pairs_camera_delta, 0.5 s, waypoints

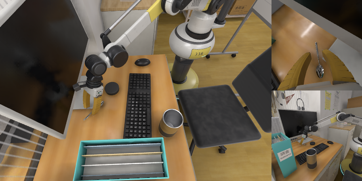R -238 102 694, -27 80 54, -78 -51 36, 42. Camera 664, -2 -56 -83

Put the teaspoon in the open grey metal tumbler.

position x=-5 y=+8 z=+1 rotation rx=-0.3 ry=-1.0 rz=-0.4 grip=-25
